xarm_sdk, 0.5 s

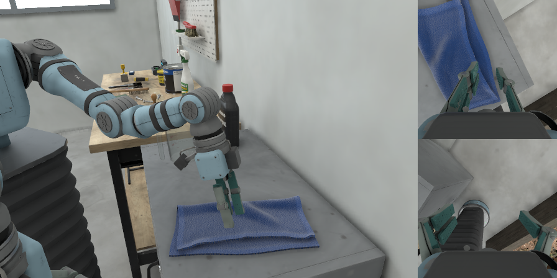R 553 -212 1046, 0 0 -100, 0 -100 0, 120. L 605 174 996, 26 -3 -96, 24 -97 9, 36. Camera 835 -284 1391, -47 79 -41, 87 49 -5
right.set_servo_cartesian([552.9, -212.1, 1046.0, 180.0, 0.1, 0.0])
right.set_gripper_position(850)
left.set_servo_cartesian([604.5, 174.4, 995.6, 174.4, -14.4, 15.1])
left.set_gripper_position(258)

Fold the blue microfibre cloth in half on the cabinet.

right.set_servo_cartesian([553.0, -211.9, 1046.2, 180.0, 0.1, 0.0])
left.set_servo_cartesian([536.6, 130.0, 970.8, 182.6, 0.1, 0.4])
